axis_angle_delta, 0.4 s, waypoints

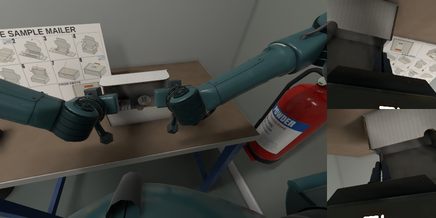R 484 -109 915, 89 -2 -46, 3 100 1, 6. L 487 101 914, 88 -3 -47, 4 100 0, 3. Base. Head -11 45. Camera 109 -16 1206, 70 -14 -70, -20 -98 0

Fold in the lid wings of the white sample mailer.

right position: -0.7 0.0 0.1; rotation: -0.11 0.99 0.01 2.0; gripper: 1.4
left position: -0.1 0.1 -0.2; rotation: -0.13 0.99 -0.07 0.7; gripper: 0.5
base: 0.0 0.0 0.0
